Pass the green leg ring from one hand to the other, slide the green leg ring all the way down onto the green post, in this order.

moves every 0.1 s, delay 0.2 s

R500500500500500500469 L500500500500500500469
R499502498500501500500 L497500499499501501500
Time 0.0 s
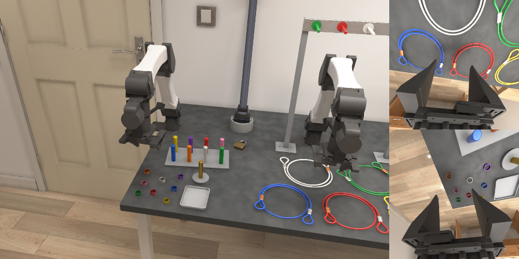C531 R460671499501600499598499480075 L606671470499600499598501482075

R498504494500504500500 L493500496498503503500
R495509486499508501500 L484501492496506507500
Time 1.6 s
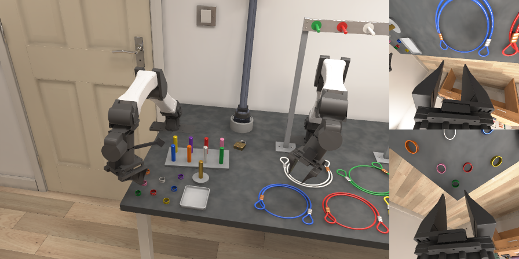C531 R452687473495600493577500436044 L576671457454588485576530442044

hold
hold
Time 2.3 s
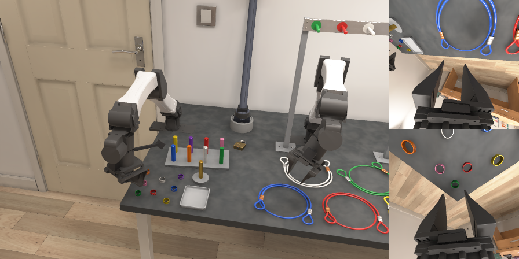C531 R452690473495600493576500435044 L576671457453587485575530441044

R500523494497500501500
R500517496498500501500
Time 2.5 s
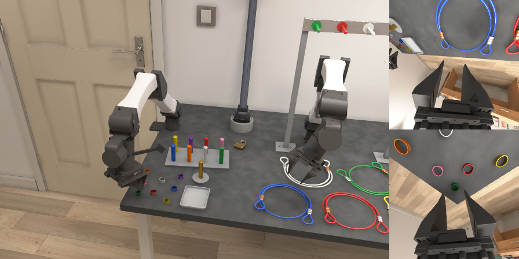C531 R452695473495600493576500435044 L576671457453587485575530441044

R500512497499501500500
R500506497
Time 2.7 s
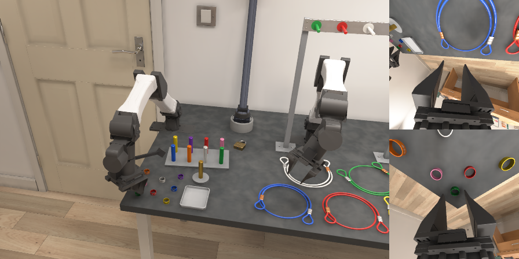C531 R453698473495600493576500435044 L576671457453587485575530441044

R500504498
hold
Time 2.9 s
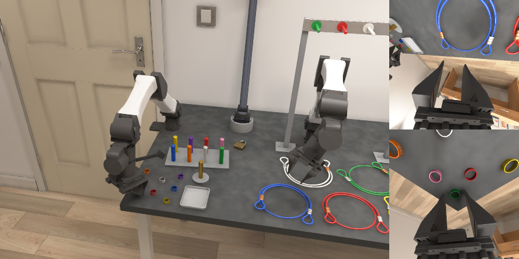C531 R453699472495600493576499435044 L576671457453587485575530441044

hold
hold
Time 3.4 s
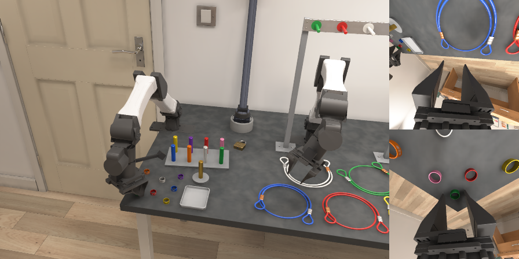C531 R453699473495600493576499435044 L576671457453587485575530441044

R502501497
hold
hold
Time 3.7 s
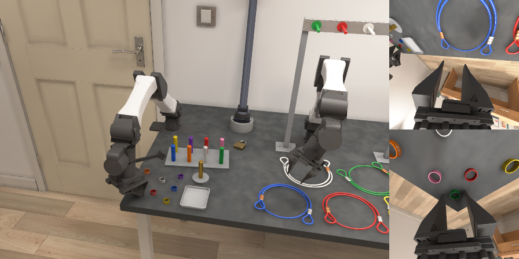C531 R453699473495600493576499435029 L576671457453587485575530441044

R501500497499501500492
hold
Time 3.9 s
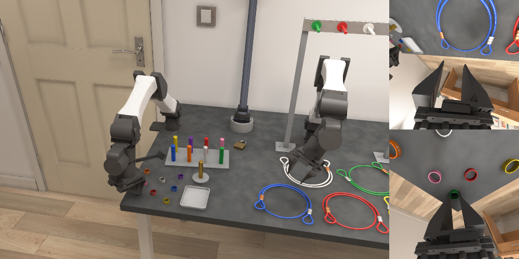C531 R453699473495600493576499435019 L576671457453587485575530441044

hold
R501495497 L494499497498503503500
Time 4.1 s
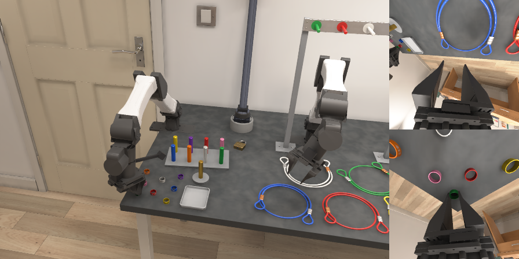C531 R453699472495600493576499435019 L576671457453587485575530441044

R502488497 L489498496497505505500
R505477497498500498500 L480495494494509508500
R511467499498499495500 L471493492491512512500
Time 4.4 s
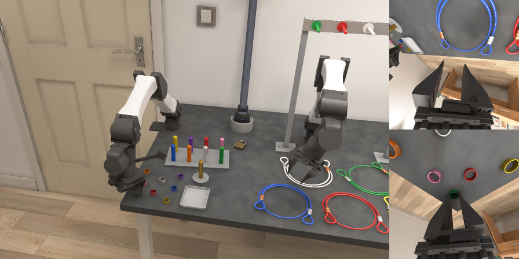C531 R453698472494599491576499435019 L575671457453587485574530440044

R521462500496496489500 L463491490489516515500
R532460500494494484500 L459489488488518517500
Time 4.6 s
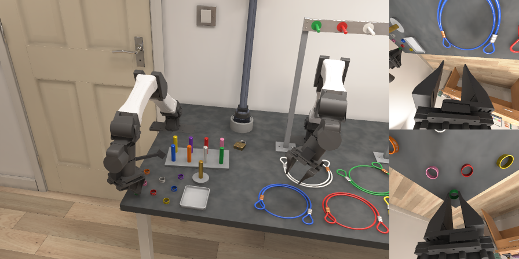C531 R453695470495599490576497436019 L573670456449585485571531437044

R541462500492492479500 L457487488487519518500
R546463498490490476500 L456486489486520518500
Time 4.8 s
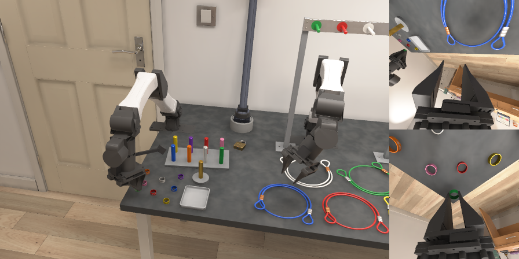C531 R456689470499599486577492437019 L568669456443581486564533430044

R548464495489489474500 L457484491485520519500
R550464494488488473500 L457483493485520519500
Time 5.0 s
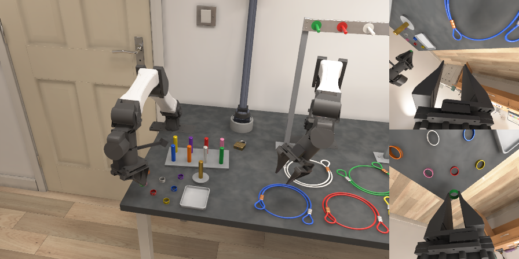C531 R461684469509598482578482440019 L562668454436576486556533424044

R551464494487488473500 L458482494485520519500
R552461494486488473500 L458482495485520519500
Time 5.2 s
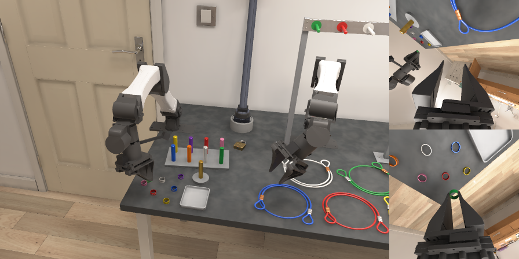C531 R467680468521595478578470445019 L557666454429570488546533418044

R551461494486488473500 L459481497485521518500
R550460491485488473500 L461480499485521518500
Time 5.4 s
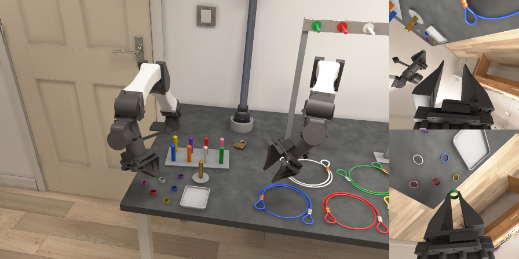C531 R474675468533591474576459450019 L551664453423563490537531412044

R549460490484488473500 L462478501484521518500
R548459490484489473500 L463479503484520519500
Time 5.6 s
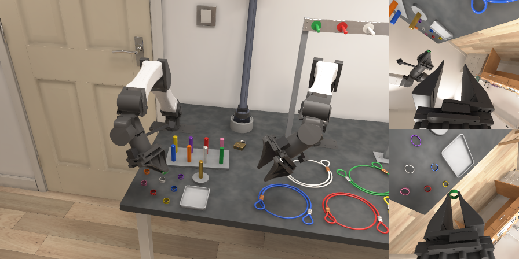C531 R480670467544585471573447457019 L546662453418557494527528408044

R547458491484489473500 L464478504484520519500
R546457490483489473500 L466478505484520519500
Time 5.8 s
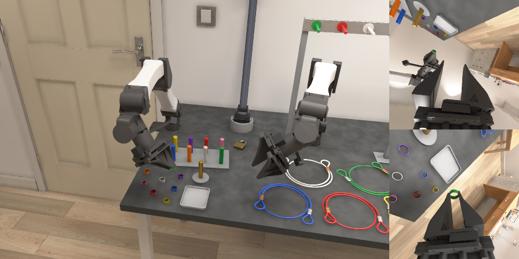C531 R487666466555578469569437464019 L541659454414551498516524404044

R546456490484489473500 L467478507484520519500
R546455490484490472500 L468477509484520518500
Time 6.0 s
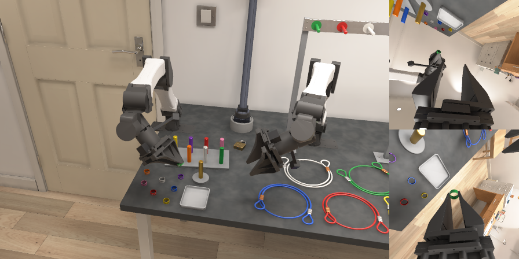C531 R493661465565569467563427472019 L537657454410544502507518402044

R545455491484490473500 L469476510484520518500
R542457492485491474500 L471478510485519517500
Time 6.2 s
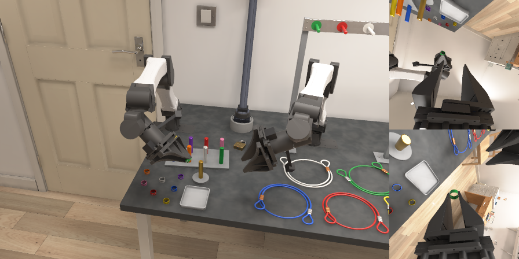C531 R499656464574559466555419480019 L532654456407537507497512401044

R535462492487492478500 L477481509487517515500
R527468492489494482500 L482485507489513512500
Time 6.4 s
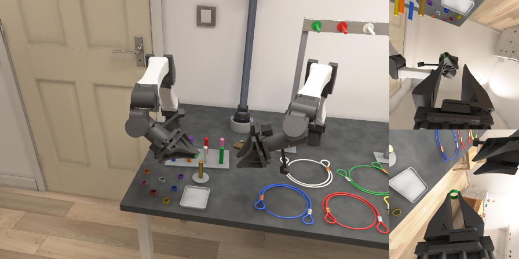C531 R505651464581548467546412486019 L528652457406531513488506401044

R517476494491496487500 L488489505492510509500
hold
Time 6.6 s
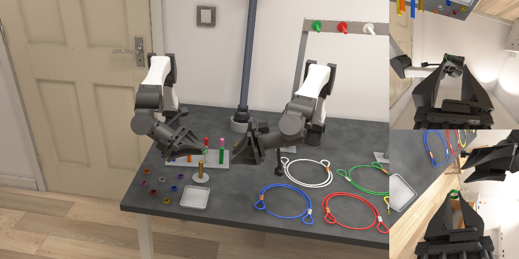C531 R510647463586539467538408492019 L526650458405527518482500402044

hold
R502490498
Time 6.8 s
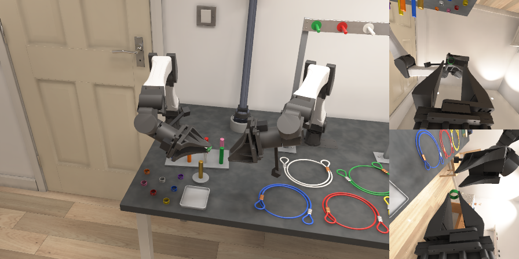C531 R512645462588534468534406495019 L524648459405524520478497402044

R501493499498499498500
R501494500
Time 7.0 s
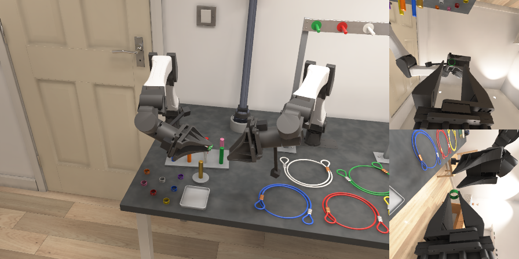C531 R512644462589532467533406497019 L524648459405524521477496403044

hold
hold
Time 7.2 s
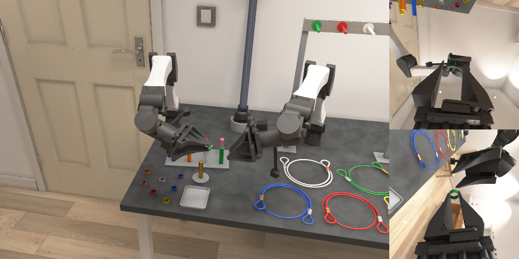C531 R512644462589532467533406497019 L524648459405523521477496403044

hold
L491495498499499503500
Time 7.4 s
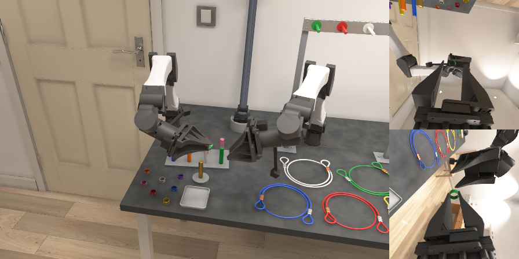C531 R512644462589531467533405498019 L524648459405523521477496403044

L483492497499498504500
L474491499500497504500
L469490501501496504500
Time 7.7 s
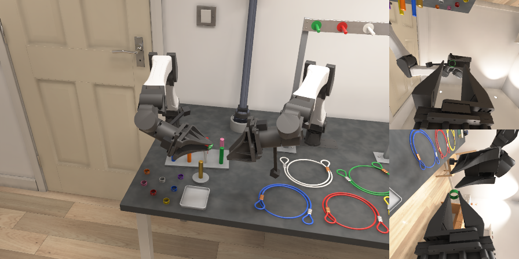C531 R512644462589531467533405498019 L523648459405522521477495403044

L470492502
L474496503501497501500
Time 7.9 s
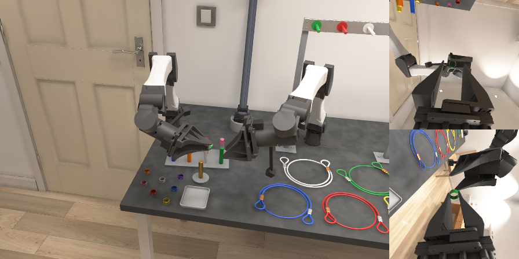C531 R512644462589531467533405498019 L519646460404521521477495403044

L480497501500498500500
L486498500500499500500
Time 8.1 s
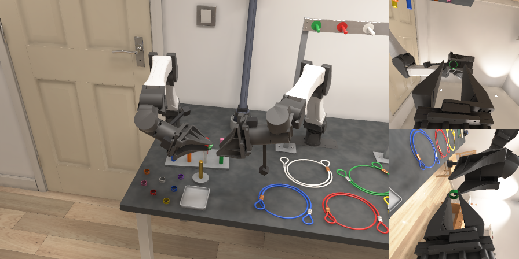C531 R512644462589531467533405498019 L515645462404519521478496403044

L491498499
hold
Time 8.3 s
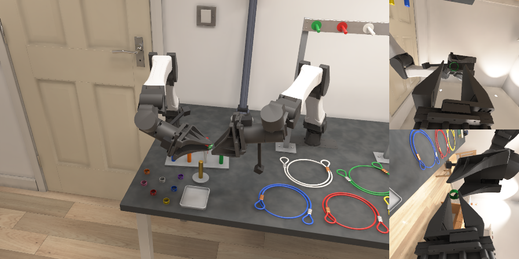C531 R512644462589531467533405498019 L512645462404519521478495403044

L498501498500499500500
hold
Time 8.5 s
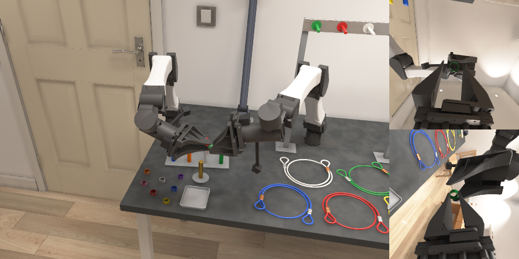C531 R512644462589531467533405498019 L511645462404519521478495403044

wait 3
L499501497500499500471
hold
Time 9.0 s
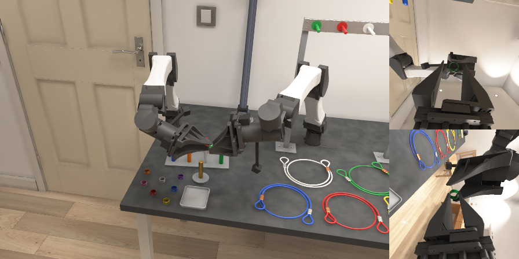C531 R512644462589531467533405498019 L511645462404519521478495403044

hold
L498501498500499500492
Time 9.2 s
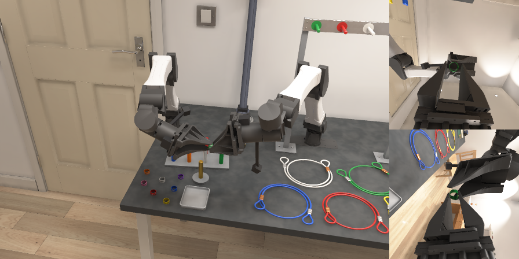C531 R512644462589531467533405498019 L511645462404519521478495403019

hold
hold
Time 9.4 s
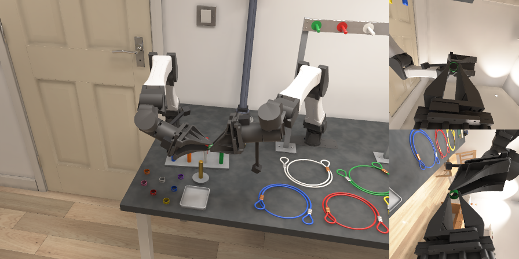C531 R512644462589531467533405498019 L511645462404519521478495403019

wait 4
R501497501500499499525
hold
hold
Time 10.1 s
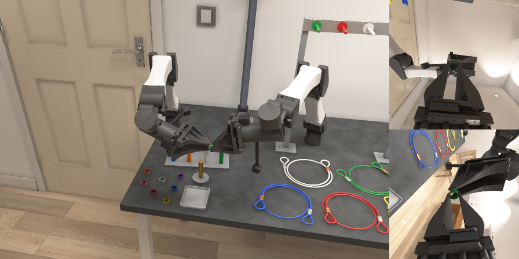C531 R512644462589531467533405498024 L511644462404519521478495403019

hold
hold
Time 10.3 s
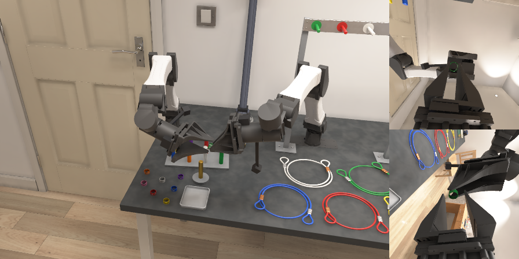C531 R512643462589531467533405498044 L511644462404519521478495403019

hold
R498498502 L501502497
R494497503 L505503496
R488496507 L510505496502498499500
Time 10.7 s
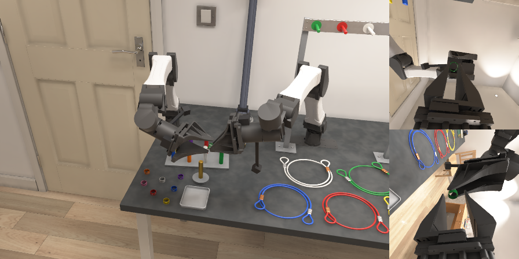C531 R512643461589531467533405498044 L511644462404519521478495403019

R479496512501499501500 L514507497505497497500
R474499521502499505500 L516506499509496495500
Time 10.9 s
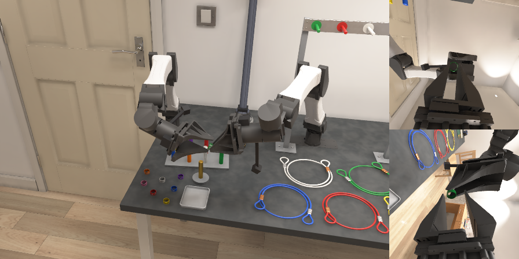C531 R511642462589531466532405499044 L512646462404520520479496402019

R474504533503498511500 L516506503514494493500
R477513545505498517500 L514508508520492490500
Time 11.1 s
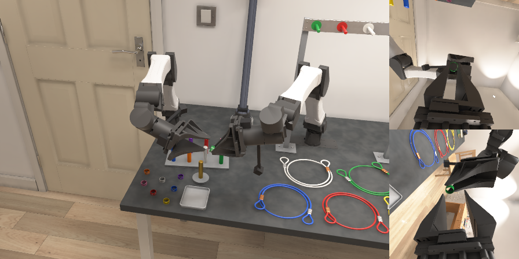C531 R507642462588532466534406499044 L514647461404520519480498402019

R480520554506498523500 L514510510524490488500
R482526559506498527500 L513510510526489487500
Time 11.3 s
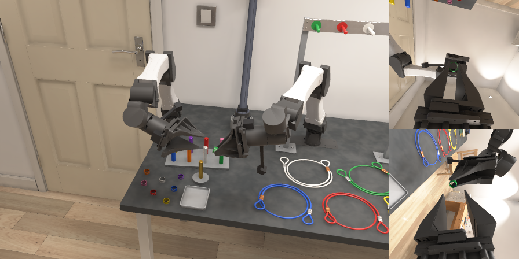C531 R503642467587536466538408498044 L516647461404522518482505402019

R482531559506498530500 L513511510527488486500
R480532558506499531500 L513511510528488486500
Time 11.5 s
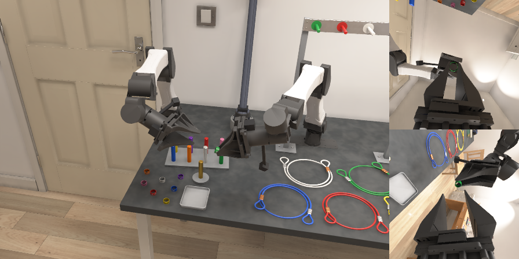C531 R501644475583546468547412496044 L517648463405525517487516402019

R478533557506499532500 L513510510528488486500
R477533556505499533500 L513509510528488486500
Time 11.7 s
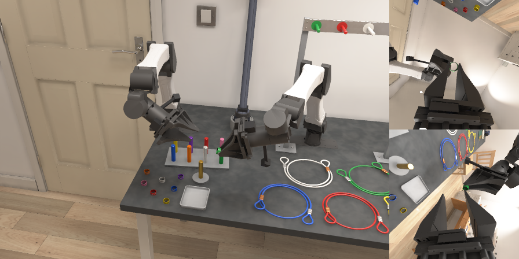C531 R500647483577557469558419494044 L519650464405529516492527404019

R477532555505499533500 L513510511528487486500
R476531555505499533500 L513511511528487485500
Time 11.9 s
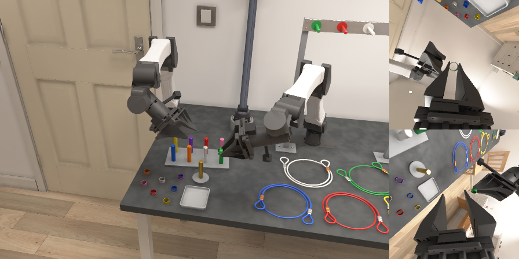C531 R497651491568567471568427492044 L520651465406532515499538408019

R475530554505499533500 L513513511528486485500
R473529554505500533500 L513512511527486485500
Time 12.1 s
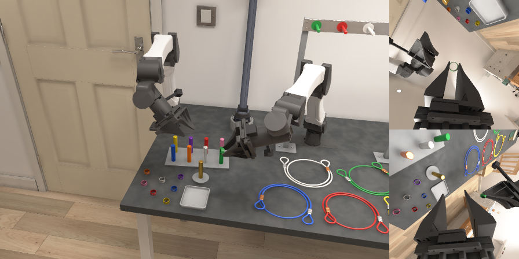C531 R495655500558577473578438491044 L522652466408535514506549413019

R473528553505500533500 L513513511527485485500
R472528553504500533500 L513513511527485484500
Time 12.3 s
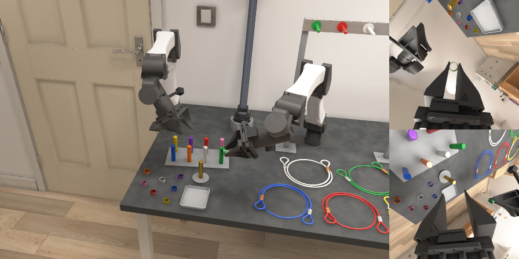C531 R493659508547585475586449491044 L523653468409539513513558419019

R472527552504500533500 L513513511526485484500
R473527550504500532500 L514512511526485484500
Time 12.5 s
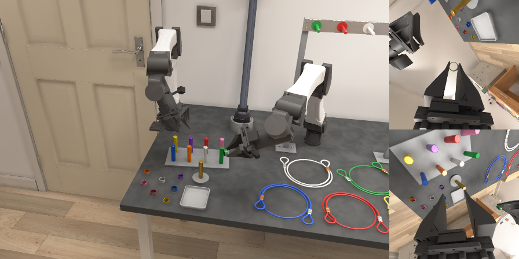C531 R491663516535591478592462490044 L525655469411543513522565427019

R474527544504501530500 L514512511526485484500
R476525536503503525500 L514512511526485484500
